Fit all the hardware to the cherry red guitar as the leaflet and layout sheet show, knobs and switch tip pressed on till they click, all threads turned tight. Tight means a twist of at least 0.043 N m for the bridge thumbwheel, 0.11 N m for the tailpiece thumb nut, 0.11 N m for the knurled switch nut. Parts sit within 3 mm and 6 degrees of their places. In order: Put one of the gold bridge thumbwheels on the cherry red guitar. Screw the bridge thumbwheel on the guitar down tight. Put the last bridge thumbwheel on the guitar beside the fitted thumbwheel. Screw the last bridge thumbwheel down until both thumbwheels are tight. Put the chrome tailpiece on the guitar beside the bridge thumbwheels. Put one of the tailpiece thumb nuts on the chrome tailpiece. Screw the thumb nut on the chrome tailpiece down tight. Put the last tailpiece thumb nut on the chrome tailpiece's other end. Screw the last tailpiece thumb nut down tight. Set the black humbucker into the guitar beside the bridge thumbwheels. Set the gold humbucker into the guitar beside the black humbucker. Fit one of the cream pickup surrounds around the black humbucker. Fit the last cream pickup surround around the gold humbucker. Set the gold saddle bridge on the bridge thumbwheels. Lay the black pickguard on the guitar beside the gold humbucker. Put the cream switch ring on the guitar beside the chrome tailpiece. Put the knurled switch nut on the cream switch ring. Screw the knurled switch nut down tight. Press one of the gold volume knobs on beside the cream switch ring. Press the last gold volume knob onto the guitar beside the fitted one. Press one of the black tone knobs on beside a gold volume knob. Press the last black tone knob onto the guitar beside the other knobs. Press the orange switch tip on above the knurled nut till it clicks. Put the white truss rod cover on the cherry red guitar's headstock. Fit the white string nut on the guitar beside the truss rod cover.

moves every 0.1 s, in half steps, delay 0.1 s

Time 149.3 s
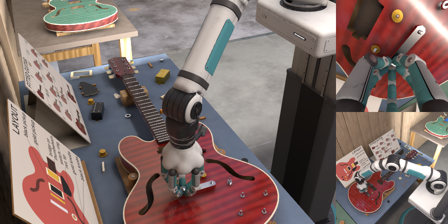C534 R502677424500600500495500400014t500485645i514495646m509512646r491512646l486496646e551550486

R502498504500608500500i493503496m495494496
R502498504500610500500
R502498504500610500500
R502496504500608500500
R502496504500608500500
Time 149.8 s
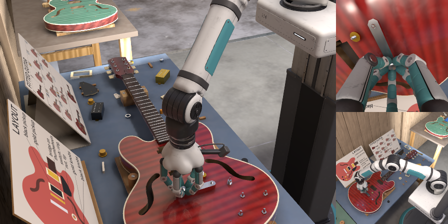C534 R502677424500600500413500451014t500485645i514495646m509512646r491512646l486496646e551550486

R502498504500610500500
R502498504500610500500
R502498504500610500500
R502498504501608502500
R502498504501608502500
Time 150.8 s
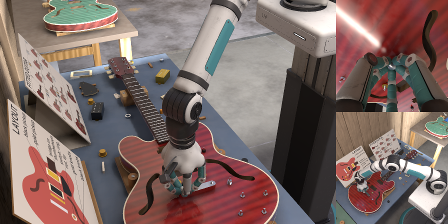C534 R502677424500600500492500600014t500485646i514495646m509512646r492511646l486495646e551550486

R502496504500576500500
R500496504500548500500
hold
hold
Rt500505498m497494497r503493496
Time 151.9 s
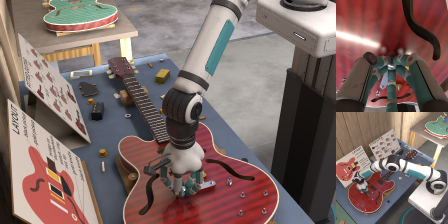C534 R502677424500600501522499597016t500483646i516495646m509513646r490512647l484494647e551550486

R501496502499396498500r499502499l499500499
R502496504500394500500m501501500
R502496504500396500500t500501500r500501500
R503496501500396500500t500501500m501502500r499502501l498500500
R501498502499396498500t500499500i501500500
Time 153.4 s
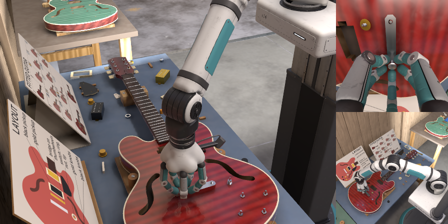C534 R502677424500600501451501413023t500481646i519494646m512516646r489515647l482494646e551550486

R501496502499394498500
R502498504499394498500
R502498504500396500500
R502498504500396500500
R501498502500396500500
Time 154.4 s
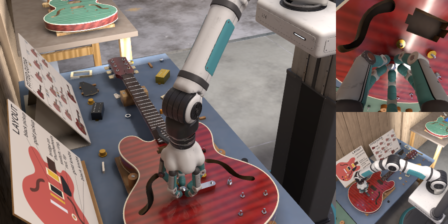C534 R502677424500600501599500485023t500481646i519494646m512516646r489515647l482494646e551550486

R501498502498432501500
R501498502500460500500
R502498504500484500500
hold
hold
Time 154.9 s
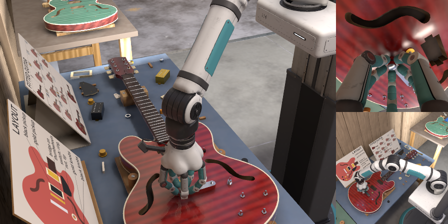C534 R502677424500600501593500537023t500481646i519494646m512516646r489515647l482494646e551551486

R501496502t500499500
R501496502500506500500t500502500i497501500m498498500r502497500l503501500
R501496502500514500500t500504501i496501501m497497501r503496500l504501501
R502498504500532500500
R502498504500552500500t500504501i495501500m497496500r503496500l505501500
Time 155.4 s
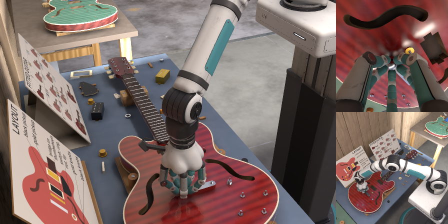C534 R502677424500600501596500529018t500483646i517495647m510514647r490513647l484495647e551550486

R502498504500576500500t500502500i498501499m499498499r501498499l502501499
R499498503500596500500t500504497i494502496m497495496r503495496l507502496
R499498503500606500500t500507495i491504494m494492494r505491493l511503493
R502498504501608502500t500506496r505491494l510502494
R502496504501608502500i493503496
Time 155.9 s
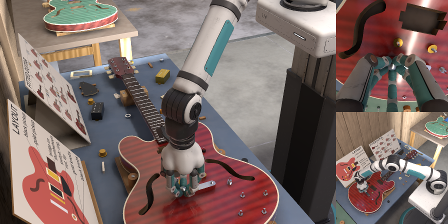C534 R502678424501600501588500452014t500485646i514495646m509512646r492513646l486496646e551551486

R502494504498608501500
R500494504498608501500m495494496
R500496504500608500500r504491495
R500496504500608500500
R500494504500610500500
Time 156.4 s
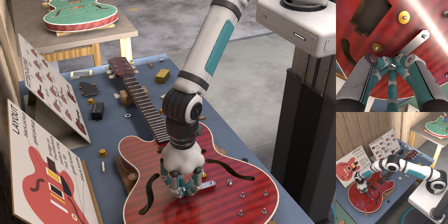C534 R502678424500600500508500400014t500485646i514495646m508512646r492513646l486496646e551550486

R502494504500610500500
R502496504500608500500
R502494504500608500500
R500494504500608500500
R500494504500608500500i493504496r503490495
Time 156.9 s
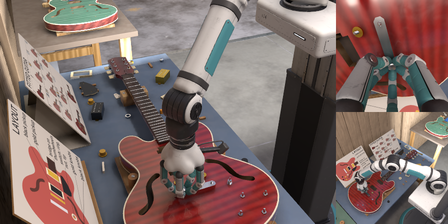C534 R502678424500600500420500440014t500485646i514495646m509512646r492513646l486496646e551550486

R502496504500608500500
R502496504500608500500
R502494504500608500500
R502494504501608502500
R502496504501608502500
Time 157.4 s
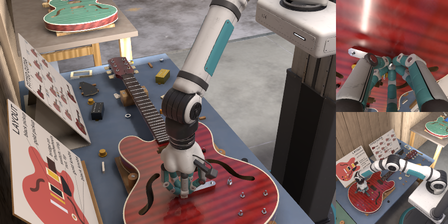C534 R502678424500600500406500534014t500485646i514496646m509512646r492512646l486496646e551550486

R502496504500608500500
R502494504500608500500
R502494504500608500500
R502496504498608501500
R502496504498608501500
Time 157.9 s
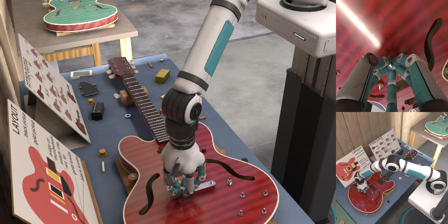C534 R502678424500600500477500597014t500485646i514496646m508512646r491511646l486495646e551551486

R501494502500592500500i492503496m494494496r504493496l508502496
R501494502500570500500
R501494502501540502500
R501494502501516502500
Rt500504498i495502498m497496498r503495497l506501497
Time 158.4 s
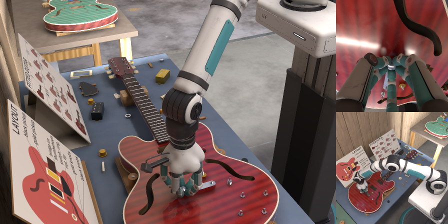C534 R502678424500600501540500592014t500485646i514496646m508512646r491511646l486495646e551550486

hold
Ri495501497
Rl506502497
hold
R501494502
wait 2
R502494504500496500500t500502499i497501499m498497498r502497498l504501498
R502494504499490498500t500501500i499500500m500499500r500499500l501500500
R501494502499474498500t500499500i501500500m500501500r500501500l499500500
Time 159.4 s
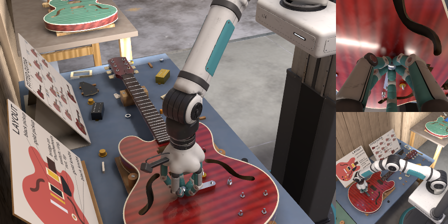C534 R502677424500600501539499592014t500484646i514495646m508512647r491512646l485495647e551550486

R501494502500456500500m500501500r499501500
R502496504500430500500t500499499i501500499m501501499l499500499
R502496504500408500500t500498500i502499500r500501500l499500500
R502498504500398500500t500497500i503499500m502502500r499502500l497499500
R502498504500396500500t500498500i502499500l498499500
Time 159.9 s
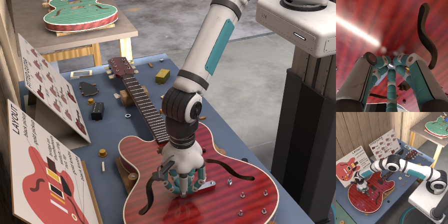C534 R502677424500600501489499599018t500483646i516495646m509514646r490513647l484495647e551550486

R502498504499396498500t500499500m502502500l498499500
R502496504499394498500i501499500r499501500
R502496504500394500500t500499500
R501496502500396500500r500501500
R501496502500396500500r500501500
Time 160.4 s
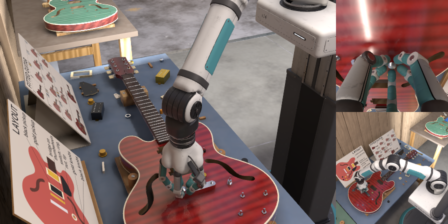C534 R502677424500600501412500548023t500481646i518494646m511516646r488515647l481494647e551550486

R501498502499394498500
R502498504499394498500
R502498504500396500500
R502496504500396500500
R501496502500394500500
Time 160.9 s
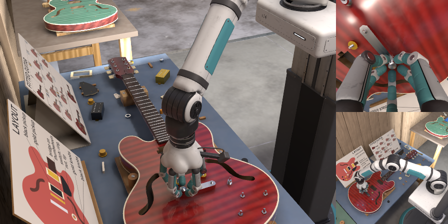C534 R502677424500600501411500455024t500480646i518494646m511516646r488516647l481494647e551550486

R501496502500394500500
R501498502500396500500
R501498502500396500500
R502498504500394500500
R502498504499394498500
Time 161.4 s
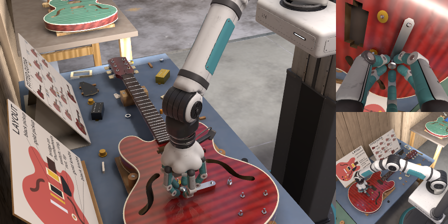C534 R502677423500600501487501401024t500480646i518494646m511516646r488516647l481494647e551550486

R502498504499394498500
R501498502500396500500
R501498502500396500500
R501498502500394500500
R502498504500394500500
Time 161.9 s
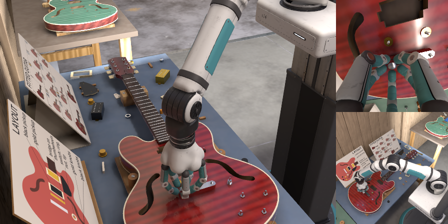C534 R502677423500600501574500433024t500480646i518494646m511516646r488516647l481494647e551550486

R502498504500396500500
R502498504500396500500
R502498504500410500500
R502498504500432500500
R501496502498460501500
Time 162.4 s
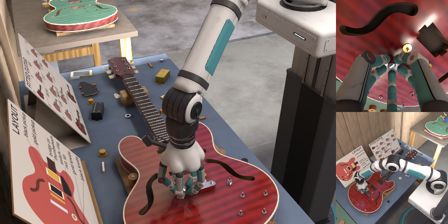C534 R502677424500600501598500519024t500480646i518494646m511516646r488516647l481494647e551550486

R501498502497484499500
hold
R502498504500500500500
R502496504
Rl501500500
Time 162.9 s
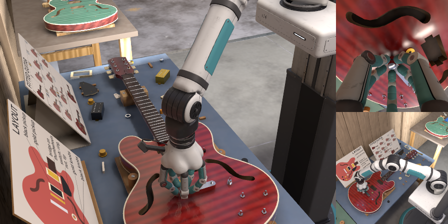C534 R502677424500600500593500537024t500480646i518494646m511516646r488516647l481494647e551550486

R501496502500504500500t500503500i497501500m498497500r502497500l504502500
R501498502500510500500t500504500i496502500m498496500r503496500l505502500
R501498502500524500500r503496500l505502500
R502498504500542500500t500504501i496502500m497496500r503495500l505502500
R502498504500566500500t500504500i496501500m497496500r501498499l501500499
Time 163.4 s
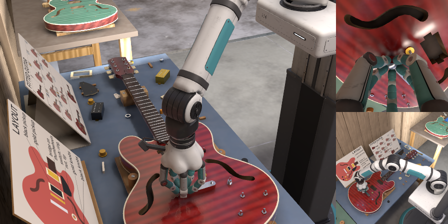C534 R502677423500600500596500529017t500483646i516495646m510513647r490513647l485495647e551550486

R502498504500590500500t500500499i499500500m499499500r501498499l503501499
R502498504500604500500t500503497i494502496m496495496r504494496l508502495
R502498504500608500500t500506496i491504494m494492494r506490494l513503494
R501498502501608502500m494493494r506491494
R499496503501608502500l512502494
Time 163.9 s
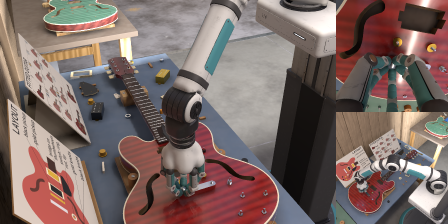C534 R502677424501600500587500451014t500485646i514495646m509511646r492512647l485496647e551550486

R500496504500608500500t500505498m494494495
R502496504498610501500r504491495
R502496504500610500500
R502496504500608500500
R502498504500608500500
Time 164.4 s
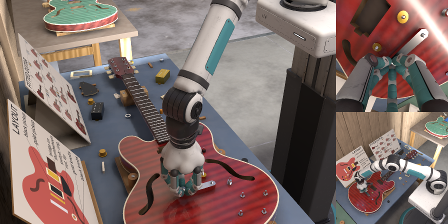C534 R502677424500600500505500400014t500485646i514495646m509512646r492512647l486496647e551550486

R502496504500608500500
R502496504500608500500
R502496504500608500500
R502496504500608500500
R502496504500610500500
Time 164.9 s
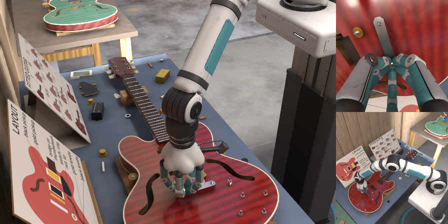C534 R502677424500600501419501441014t500485646i514495646m509512646r492512647l486496647e551550486

R502496504501610502500
R502496504501608502500l511500494
R502496504498608501500
R502498504498608501500
R502496504500608500500
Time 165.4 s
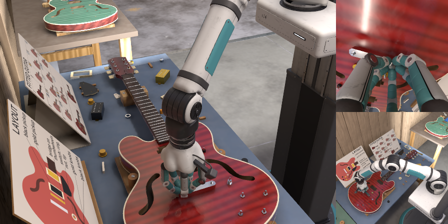C534 R502677424500600501407500536014t500485646i514495646m509512646r492512647l486496647e551550486

R501496502500608500500
R501496502501608502500
R501496502501608502500
R501496502498608501500
R502496504498600501500
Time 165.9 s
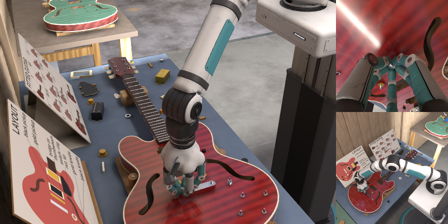C534 R502677424500600501479499598014t500485646i514495646m509512646r492512646l486495647e551550486

R501496502500580500500
R501496502500552500500
R501496502500524500500
Ri493503496m495496497r503493496l510502495
Rt500504498i495503497m496497498r502494497l508501496
